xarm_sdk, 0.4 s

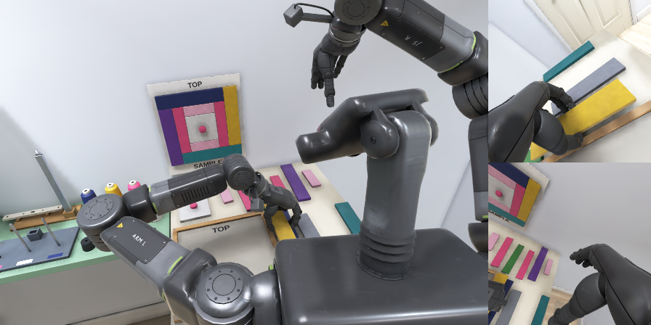R 437 -5 412, 0 0 -100, 100 0 0, 96, tips 15 -12 123, 21 106 124, 4 106 125, -13 107 122, -28 104 102. L 382 94 60, 0 -1 -100, -19 98 -1, 40, tips 15 -19 124, 24 -73 125, 6 -74 125, -10 -42 57, -22 -42 52. Base. Camera -177 178 640, 84 1 -55, -3 -100 -7
right.set_servo_cartesian([436.8, -4.6, 412.4, -179.8, 0.2, 90.0])
right.set_gripper_position(850)
right.move_thumb(14.9, -12.0, 123.1)
right.move_index(21.1, 105.6, 124.2)
right.move_middle(3.9, 106.3, 125.3)
right.move_ring(-12.6, 106.7, 121.6)
right.move_little(-28.2, 104.4, 102.2)
left.set_servo_cartesian([382.2, 93.9, 60.4, -179.6, 0.0, -169.1])
left.set_gripper_position(353)
left.move_thumb(14.9, -18.6, 124.3)
left.move_index(23.9, -73.3, 125.4)
left.move_middle(6.4, -73.6, 125.2)
left.move_ring(-9.7, -41.6, 56.9)
left.move_little(-21.9, -41.7, 51.6)
base.move(0.0, 0.0, 0.0)

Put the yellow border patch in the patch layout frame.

right.set_servo_cartesian([436.8, -4.7, 412.7, -179.8, 0.3, 90.0])
left.set_servo_cartesian([366.4, 162.0, 45.0, -179.6, -0.1, -169.6])
left.set_gripper_position(225)
left.move_thumb(15.8, -30.5, 122.4)
left.move_index(23.3, -66.7, 124.3)
left.move_middle(6.0, -68.3, 123.1)
left.move_ring(-10.2, -42.2, 56.3)
left.move_little(-21.6, -41.7, 51.4)
base.move(0.1, 0.0, 0.0)
